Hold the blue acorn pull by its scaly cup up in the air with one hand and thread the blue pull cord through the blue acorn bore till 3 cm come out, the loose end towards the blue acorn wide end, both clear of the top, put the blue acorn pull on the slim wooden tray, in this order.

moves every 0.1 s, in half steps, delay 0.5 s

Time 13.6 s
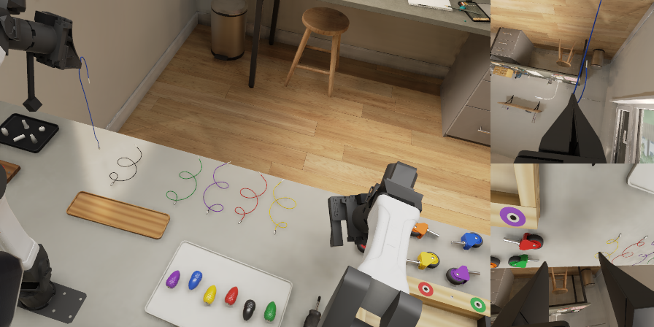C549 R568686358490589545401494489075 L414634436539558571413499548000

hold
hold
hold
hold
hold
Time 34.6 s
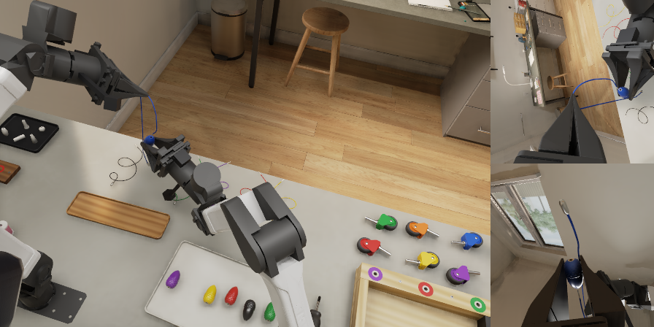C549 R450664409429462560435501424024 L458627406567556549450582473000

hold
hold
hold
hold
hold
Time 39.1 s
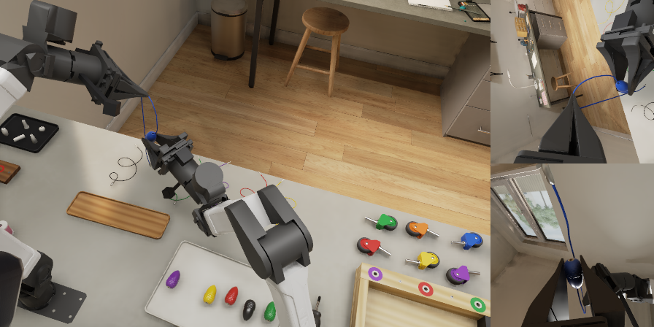C549 R451658407432461561434499425024 L458627406567554551445582485000

R494486493489496497500 L499498498538520518500
R494484493489496499500 L500498500538520518500
R494480495489496499500 L502498499538520518500
R494476495489496499500 L502498499538520518500
R492472494489496499500 L500500500539520520500
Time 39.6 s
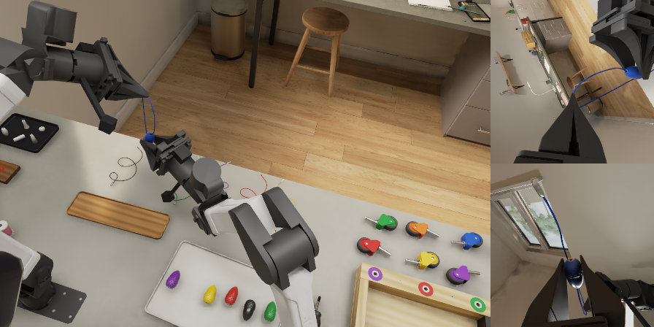C549 R450658406429468563435494424024 L458627406568550554435575513000

R494472495491496498500 L500500500539520520500
R497474497491496498500 L501500498539522520500
R497474497491494498500 L501498498538522518500
R497472497489494499500 L500498500538520518500
R499468498489496499500 L500498500537520519500
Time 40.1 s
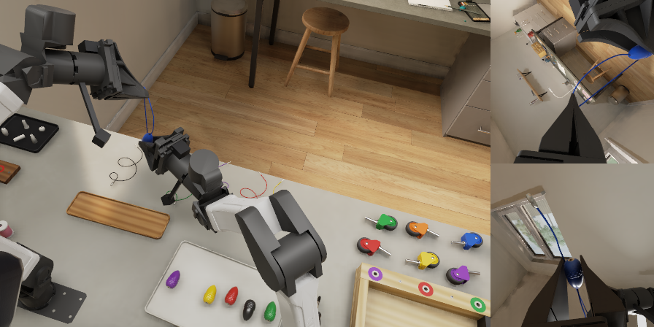C549 R449658405427478564437488424024 L458626406570543557430558542000

R504466499491496498500 L501498498534520517500
R508460498494498500500 L501498498527516513500
R511454495 L501500498519510507500
R512450492
R514448492502498501500
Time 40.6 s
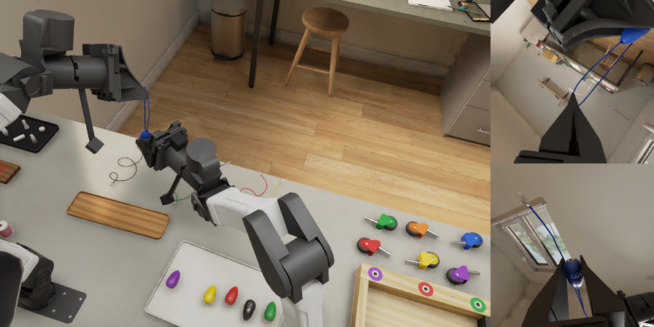C549 R449656404424486564439482423024 L458626406573537558432533565000

R512450497 L502498499502502501500
R511450501
R509454504
R507456502
R504464501
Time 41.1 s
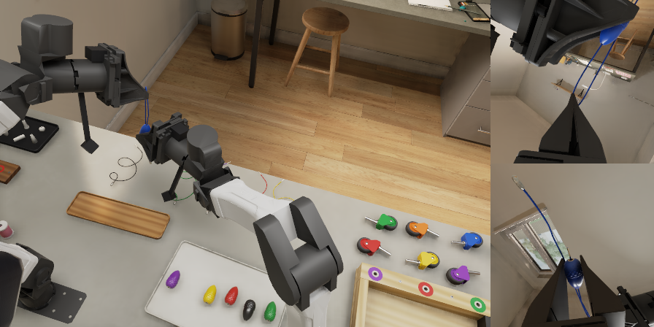C549 R450651404423491564439479424024 L458627406575534557436517574000

hold
hold
hold
hold
hold
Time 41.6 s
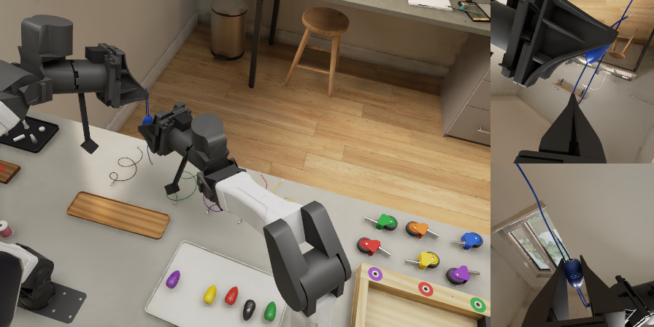C549 R452644404423491563439479423024 L458627406575534557436516575000

hold
hold
hold
hold
hold
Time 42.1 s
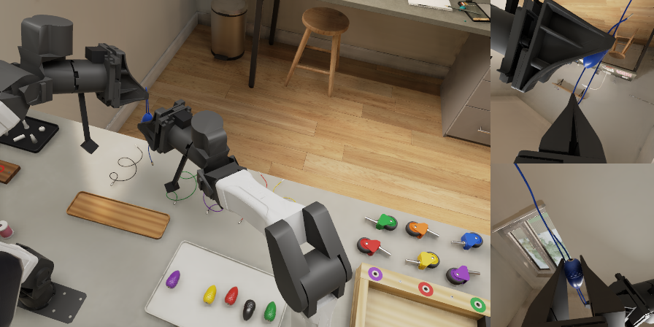C549 R452644404423491563439479423024 L458627406575534557436516575000

hold
hold
hold
hold
R500484494499500498500 L498500494498500499500
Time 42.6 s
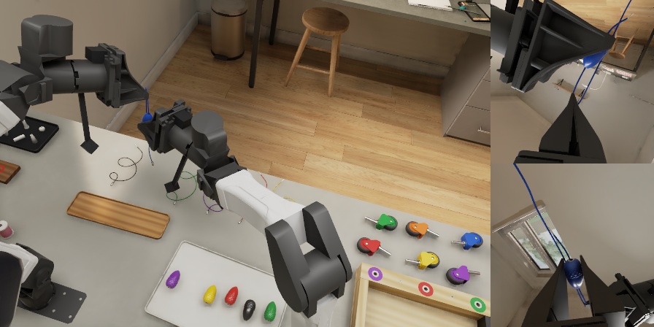C549 R452644404423491563439479423024 L458627406575534557436516575000

R497488488498500494500 L491504490491496496500
R493494483494500485500 L482510482484494494500
R485504475490498478500 L471520479475490493500
R476514467485496469500 L460532476466484489500
R474524462482494459500 L453546474458480485500
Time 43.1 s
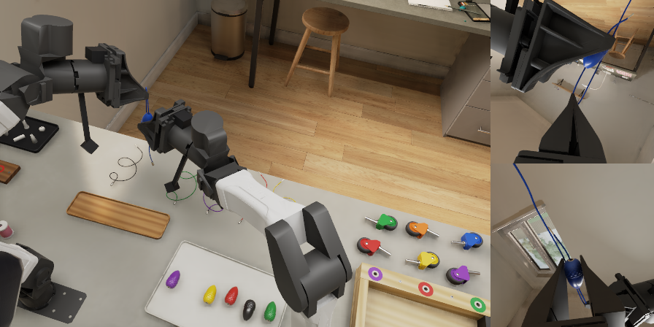C549 R452644404423491563440479423024 L458627406575534557436516575000

R473536458480492452500 L447562469451476483500
R474548460479490448500 L446574470446474480500
R479566462478488446500 L446584472446472478500
R483580463476486445500 L449592475448472478500
R488588466476484445500 L455602475450472477500
